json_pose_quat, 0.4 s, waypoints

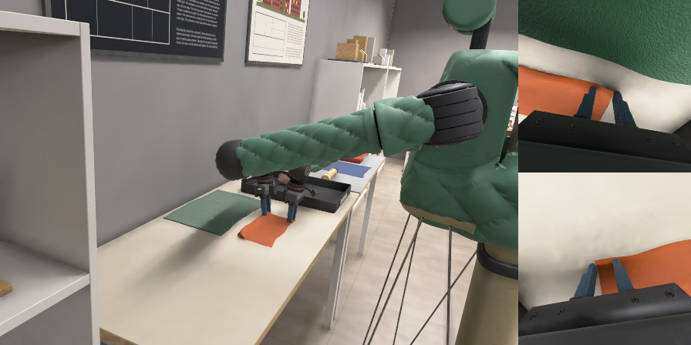R 593 -126 13, 3 5 -100, -12 99 4, 30. L 706 -121 14, -18 2 -98, 11 -99 -4, 31. Base. Camera 4 1236 618, 47 -84 -28, -86 -50 8
{"right": {"position": [0.593, -0.126, 0.013], "rotation": [0.015, -0.062, 0.998, 0.022], "gripper": 0.030}, "left": {"position": [0.706, -0.121, 0.014], "rotation": [0.013, -0.994, -0.059, 0.088], "gripper": 0.031}, "base": [0.000, 0.000, 0.000]}

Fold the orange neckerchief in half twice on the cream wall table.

{"right": {"position": [0.592, -0.121, 0.011], "rotation": [0.015, -0.062, 0.997, 0.039], "gripper": 0.025}, "left": {"position": [0.705, -0.114, 0.011], "rotation": [0.034, -0.993, -0.060, 0.091], "gripper": 0.027}}
